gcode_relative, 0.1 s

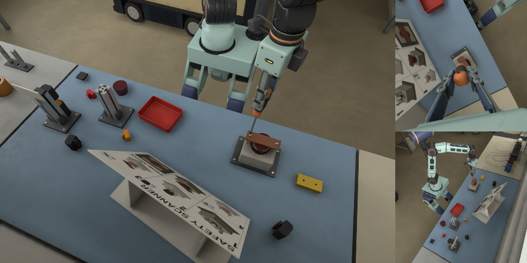R 393 244 1103, 1 0 -100, -96 30 -1, 32. Base. Camera 828 237 1573, -49 -20 -84, -37 93 0

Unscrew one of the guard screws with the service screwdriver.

G91 G1 X1.2 Y0.8 Z0.4 A0.0 B0.2 C-11.8 S0.0
